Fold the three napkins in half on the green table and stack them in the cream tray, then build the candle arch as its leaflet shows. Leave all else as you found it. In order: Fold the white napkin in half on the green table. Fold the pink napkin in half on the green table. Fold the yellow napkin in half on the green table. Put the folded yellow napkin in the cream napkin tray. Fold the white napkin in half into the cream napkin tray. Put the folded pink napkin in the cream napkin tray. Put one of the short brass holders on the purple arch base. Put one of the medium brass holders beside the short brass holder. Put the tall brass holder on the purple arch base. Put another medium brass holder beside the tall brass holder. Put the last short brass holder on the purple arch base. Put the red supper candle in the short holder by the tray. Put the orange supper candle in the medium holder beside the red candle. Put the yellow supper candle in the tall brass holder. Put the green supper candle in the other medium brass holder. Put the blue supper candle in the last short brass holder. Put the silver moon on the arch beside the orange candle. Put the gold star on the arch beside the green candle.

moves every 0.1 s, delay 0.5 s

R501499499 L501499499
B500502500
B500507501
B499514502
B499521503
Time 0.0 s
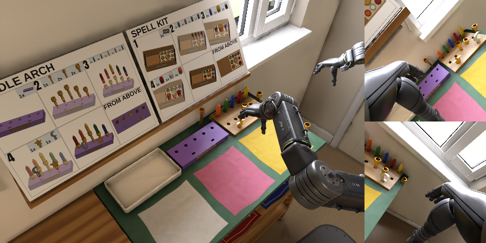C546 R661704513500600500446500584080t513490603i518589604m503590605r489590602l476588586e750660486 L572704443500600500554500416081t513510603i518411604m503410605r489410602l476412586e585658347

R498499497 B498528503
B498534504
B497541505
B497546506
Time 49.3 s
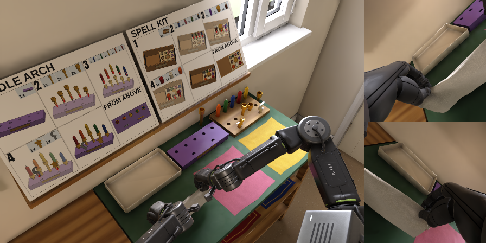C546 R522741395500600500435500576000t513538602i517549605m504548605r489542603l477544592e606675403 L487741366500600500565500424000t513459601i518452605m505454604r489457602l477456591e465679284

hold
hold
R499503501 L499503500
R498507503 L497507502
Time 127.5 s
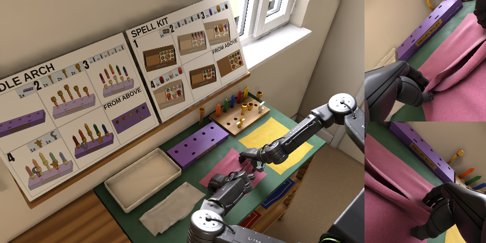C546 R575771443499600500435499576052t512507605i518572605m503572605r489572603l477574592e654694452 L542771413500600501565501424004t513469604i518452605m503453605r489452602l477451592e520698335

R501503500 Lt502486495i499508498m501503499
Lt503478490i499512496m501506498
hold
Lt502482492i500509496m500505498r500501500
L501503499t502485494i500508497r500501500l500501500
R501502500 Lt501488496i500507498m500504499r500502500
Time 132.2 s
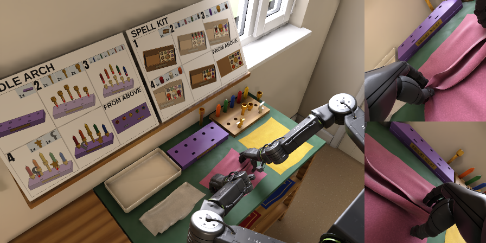C546 R575771443499600500435499576052t513507605i517572605m503572605r489572603l477574592e655694452 L542771413500600501565501424000t518464603i518453606m506460604r489461603l477460592e520698335

L500503499
hold
R500502500 Lt501463474
hold
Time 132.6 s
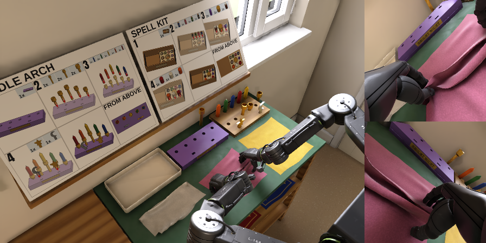C546 R576771443499600501435499576052t513507604i517572605m504572605r489572603l477574592e655694452 L542771413500600501565501424000t519464603i518453606m506462603r489461603l477460592e520698335

hold
R501503500
Rt500500501m499500501
hold
Li497526486
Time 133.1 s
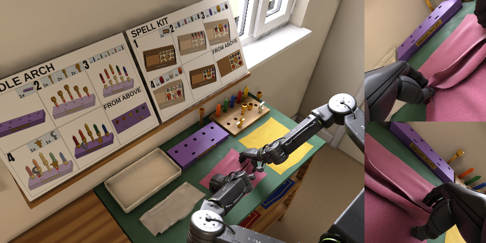C546 R576771443499600501435499576052t513507604i517572605m504572605r489572603l477574592e655694452 L542771413500600501565501424000t519464603i518453606m506462602r489461603l477460592e520698335

R501503500
hold
R501502500
hold
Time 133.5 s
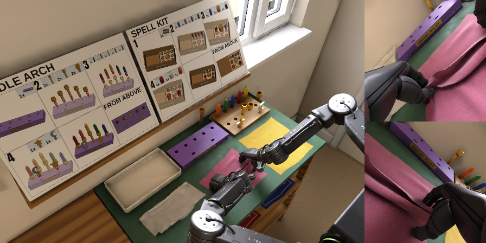C546 R575771443499600501435499576052t513507605i517572605m503572605r489572603l477574592e655694452 L542771413500600501565501424000t519463603i518453606m505463602r489461603l477460592e520698335

R501503500
Rt500499499m500500499
hold
hold
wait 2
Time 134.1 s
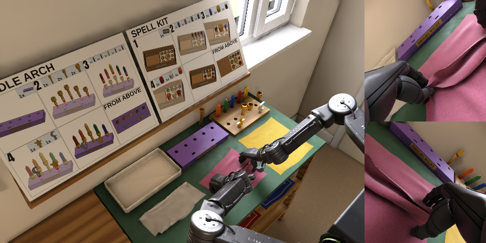C546 R575771443499600501435499576052t512507605i517572605m503572606r489572603l477574592e655694452 L542771413500600501565501424000t519463603i518453606m505466600r489461603l477460592e520698335

Ri501500500 L500502500
hold
Rt500500501m501500501 L500503500
hold
hold
hold
Rt500499500
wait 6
Rt500494500i500504500m500505500r500505500l500503499 Lt500466477i497524488m499500500r500499500l499499500
Rt500487499i500510500m500512500r500510500l500508497 Lt496485494i499506498m499487505r498485504l496488503
Rt500480497i500513500m499519499r500512499l500511495 Lt494524504i500476502m500462508r499462503l495467501
Rt500476495i499510500m499521498r500511500l500510495 L500503499t494543501i499462499m499453506r500457500l499459495
Rt500485496i500507499m499521498r500507500 Lt496549497i499458497m500459499r502465495l502468492
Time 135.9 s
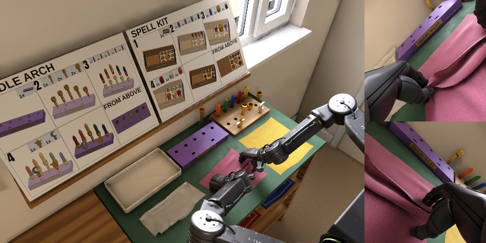C546 R576771443499600501435499576052t513507605i518572605m504572605r489572603l477574592e655694452 L542771413500600501565501424000t519463603i518453606m505466600r489461603l477460592e520698335

Rt500498500i500504499m500515497r500505500l500503499 Lt498541493i499463491m500467496r502483496l504483493
Rt500504502m500505499 Lt499526491i500488496m501472495r501493498l503493496
Rt500505502m501500500 Lt500506498i501500500m501479495
Ri500502499m500496501 Lt500495502m500488496
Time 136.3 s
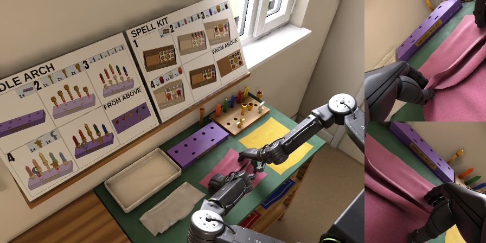C546 R576771442499600501435499576080t513489603i518585605m503586605r489585602l477585587e655695452 L542770413500600501565501424029t514479607i518437608m503437607r487428606l472430593e520698335

Rt500504501m500495501 Lt500492504i500504502m500501501
Rt500504501m500494501 Lt500494502m499509503
R501501499m500494501 L501500499m500510503
Ri500503499m500494501 L501501499t500497501i500502501m500507502
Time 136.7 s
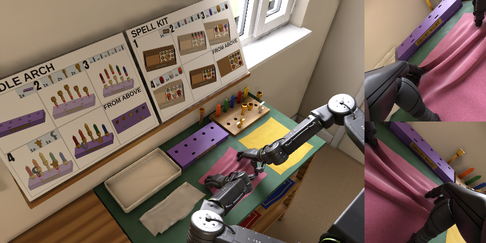C546 R575771443499600501435499576080t512486602i518588605m503599603r489589602l476588586e655695452 L542771413500600500565501424081t512519600i517406602m504405604r489411603l476414587e520698335

R501502499t501503501 L501502499m500506502
Rm500494502 Lm500506502
Ri499500500m500494502 Lt501498501m500507502
R500502500i500499500m500493502 Lm500508502l500498499
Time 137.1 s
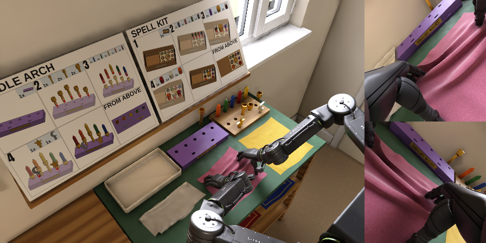C546 R575771443499600501435499576080t512489603i518588605m503594604r489589602l476588586e655695452 L542771413500600500565500424081t512512602i518410604m503405604r489410602l476414587e520698335

Rt501503501m500492502
Rt501504501 Lm500509502
Rt501505501m500492501 Lm500510502
Rm500492501 Lt501497501
Rt501505501m500491501 Lm500511502
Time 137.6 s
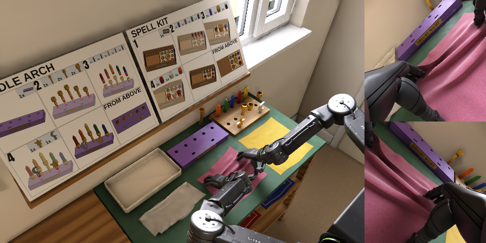C546 R576771443499600501435498576080t513489603i518591604m503593604r489589602l476588586e655695452 L542771413499600501565501424081t512511603i518411604m503406604r489410602l476414587e520698335

Rt501505501m500491502 Li500499500m500512502
hold
Lm500512502
R501503499t500501500m500491502
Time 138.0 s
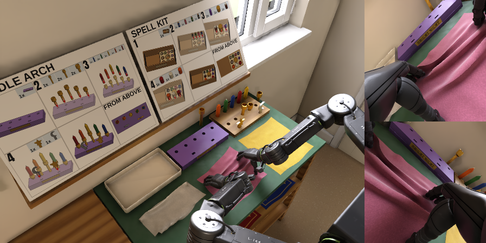C546 R575771443499600501435498576080t513490603i518589604m503592605r489589602l476588586e655695452 L542771413499600501565501424081t513511603i518411604m503407604r489410602l476412586e520698335

Lm500512502
L501503499
hold
Lm500512502
Rm501491502
hold
Lt500499500
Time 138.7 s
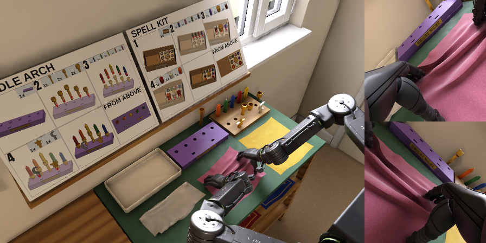C546 R575771443498600502435498576080t513492603i518589604m503590605r489589602l476588586e655695452 L542771413499600501565502424081t513510603i518412605m503409605r489410602l476412586e520698335

Rm500490501
hold
Lm501512502
Lt501498501
hold
Lm500512501
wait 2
Lt500499500
Rm501490501
